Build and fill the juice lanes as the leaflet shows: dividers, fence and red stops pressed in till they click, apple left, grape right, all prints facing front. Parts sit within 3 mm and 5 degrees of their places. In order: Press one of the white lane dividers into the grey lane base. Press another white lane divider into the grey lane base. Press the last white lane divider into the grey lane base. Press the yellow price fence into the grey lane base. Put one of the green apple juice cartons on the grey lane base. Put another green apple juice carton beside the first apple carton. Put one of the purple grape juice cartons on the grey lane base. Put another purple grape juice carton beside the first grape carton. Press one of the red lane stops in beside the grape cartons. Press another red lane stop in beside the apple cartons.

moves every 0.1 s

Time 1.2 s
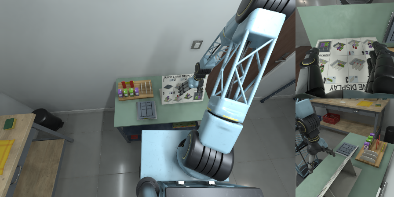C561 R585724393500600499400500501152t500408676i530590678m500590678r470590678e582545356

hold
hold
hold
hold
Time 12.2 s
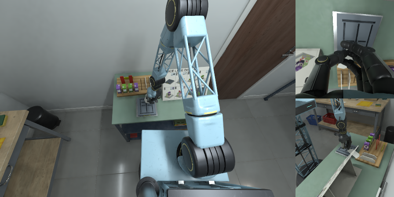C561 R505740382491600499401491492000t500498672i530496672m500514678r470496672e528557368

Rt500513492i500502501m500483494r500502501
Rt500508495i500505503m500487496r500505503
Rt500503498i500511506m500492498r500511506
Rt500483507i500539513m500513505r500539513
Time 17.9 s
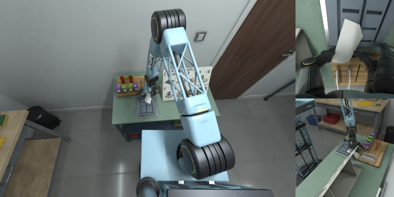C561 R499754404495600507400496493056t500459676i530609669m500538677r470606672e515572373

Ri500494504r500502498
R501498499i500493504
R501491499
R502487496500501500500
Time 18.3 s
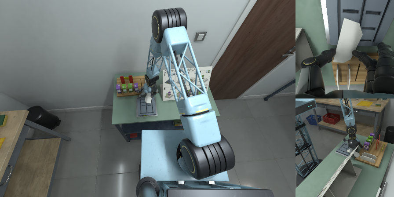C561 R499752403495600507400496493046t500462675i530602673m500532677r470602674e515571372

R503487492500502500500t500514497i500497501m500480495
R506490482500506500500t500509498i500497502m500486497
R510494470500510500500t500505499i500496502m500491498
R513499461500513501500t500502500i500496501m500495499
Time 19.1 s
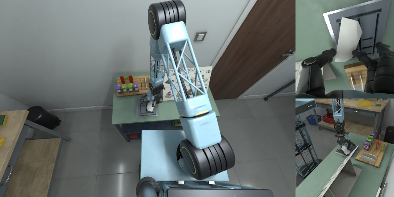C561 R508748379496600509402494521047t500462675i530600674m500533677r470607671e512563368

R515501457499514500500t500501500i500512493m500500501r500510492
R513501462500512500500t500500501i500516489m500503501r500512491e503503502
R510501471500509501500i500516489e505503503
R506500484500505500500i500513490e503502502
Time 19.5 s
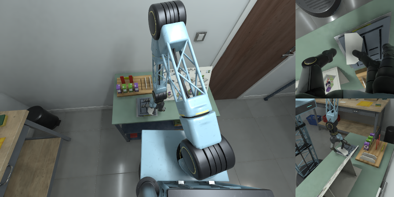C561 R513748364497599510408493538048t500463676i530617663m500534678r470616664e512564368

Ri500508493
R499500500r500505496
Ri500502498r500505496
Rr500505496
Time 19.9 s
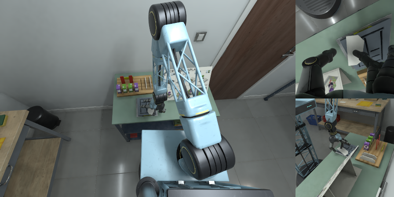C561 R513749362497599510408494539049t500462676i530624657m500535678r470622659e512564369

hold
R499500501500506500500t500496499m500504500
R497500503499514500500t500495499m500505500
R494501506498524500500t500495500m500505500
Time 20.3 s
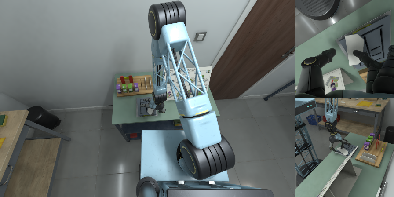C561 R513749363498600509412494547054t500460676i530625657m500538678r470624657e512564368

R492501508498532500500
R492501508497537501500
R491501509497539501500
R492501510498539501500
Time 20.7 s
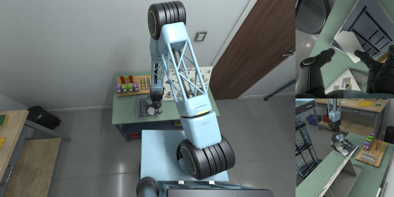C561 R510749366501600506445496584059t500457676i530625657m500540678r470625657e511564368

R491501510498539501500
R491501509498538502500
R492501509498537502500
R494501507499532502500
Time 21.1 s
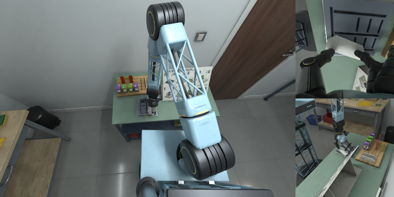C561 R506750370502600502497498600059t500457676i530625657m500540678r470625657e510565368

R494502506499525502500
R497504504500517501500
R499506503500510501500
R499505501
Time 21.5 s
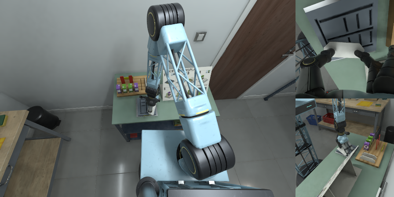C561 R504751372501600501525498597059t500457676i530625657m500540678r470625657e511566369

R499503500
hold
hold
R500503500499500500500
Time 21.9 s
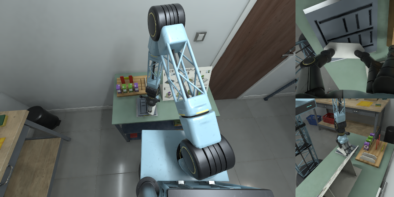C561 R504751372500600501525499597059t500458676i530625657m500540678r470625657e512566370

R500503500497500501500
R500502500
hold
hold
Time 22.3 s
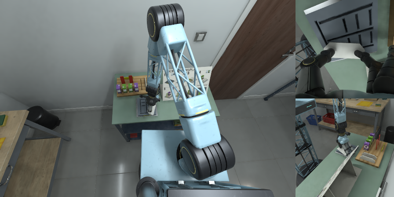C561 R504751372499600498526502597059t500457676i530625657m500540677r470625657e511566369

Rm500501501
R500502499500499500500
R501502497501501500500m500501502
R503502493500505500500
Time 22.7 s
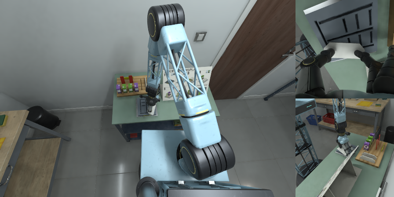C561 R504751372500600500526500596060t500457676i530625657m500540678r470625657e512566370

R505502490500509500500
R506503488499511500500
R506502488499511500500
R506502487499511500500
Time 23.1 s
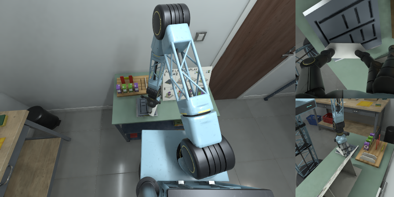C561 R505751369500600500538500593061t500457676i530625657m500542679r470625657e517567371

R506502487499511500500m500498500
R506502488499511501500
R506502488499511501500
R506502488499511501500m500497500
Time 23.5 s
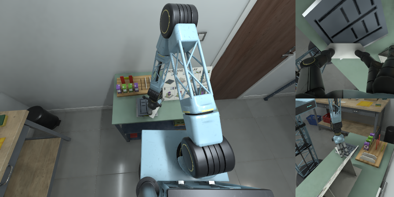C561 R508751364500600500553500585061t500457676i530625657m500542679r470625657e525568373

R506502488499511500500
R505502488499511500500
R504502490499508501500m500497500
R503502495499504501500
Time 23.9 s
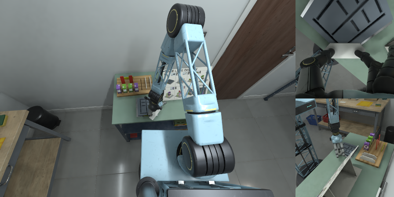C561 R510751360500600500564500577061t500457676i530625657m500541678r470625657e532569375

Rm500497499
Rt500500499
hold
R500501499
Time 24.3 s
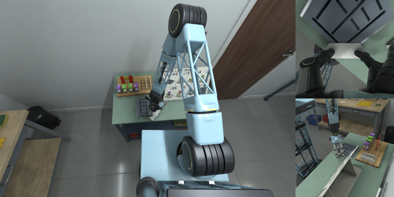C561 R510751359500600500566501575059t500457676i530625657m500540678r470625657e533570375

R500497499
R499493499t500498500m500501500
R500493499499500499500t500495501m500507501
R501496499498500498500t500491501m500511501
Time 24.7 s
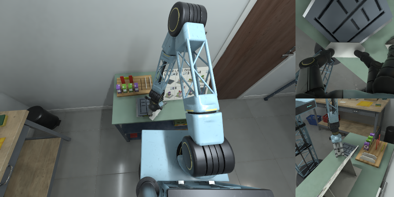C561 R510750359499600499566501575059t500456675i530625657m500539677r470625657e531567374

R501499499497499496500t500489500m500513500
R499499500496499495500t500488500m500512500e443492484
R498499500496499495500t500487500m500512500
R498500500496500495500t500487500m500512500
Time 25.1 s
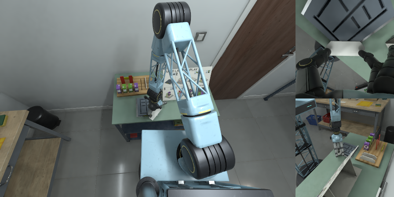C561 R510749359505600494565501576088t500443676i530625657m500555678r470625657e513565369

R499500500497500496500t500487500m500512500
R498499501497499496500t500487500m500512500
R500499501497499496500t500487500m500512500
R499499500497499496500t500488500m500511500
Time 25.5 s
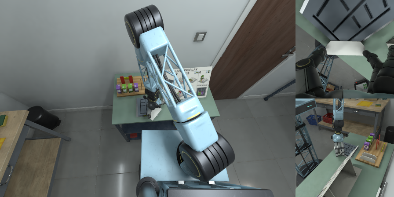C561 R510749359510599490565502576118t500429676i530625657m500570679r470625657e489566359

R499500500497500495500t500488500m500511500
R500500501496499494500t500489500m500511500
R499500500495499493500t500489500m500511499e447521467
R498500500494499492500t500493500e453523469
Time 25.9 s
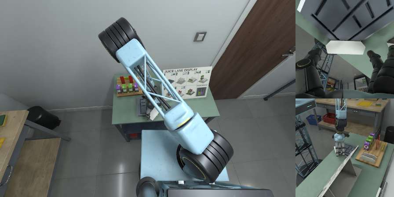C561 R509749359515598485565501576142t500417676i530625657m500582679r470625657e468572347

R499500501492499490500t500494500m500504500e454528468
R499501501490499488500
R498501501489498486500
R498501501490498486500
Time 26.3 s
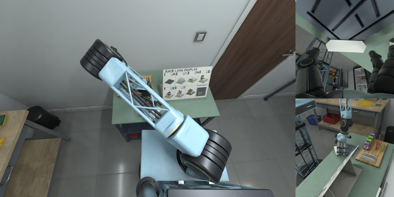C561 R509748359531591472564502577152t500410676i530625657m500588678r470625657e451584335

R499501501490498487500
R500502501490499488500
R500502501491499489500
R499503501492499490500
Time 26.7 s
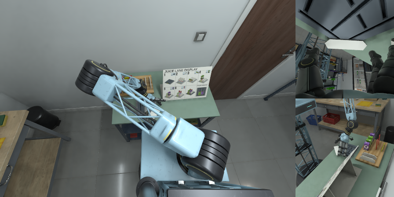C561 R509748360545581463563501578152t500409676i530625657m500588678r470625657e442599328

R500503500493499491500
R500503500495499493500
R500502500496499496500
R500502500498500498500
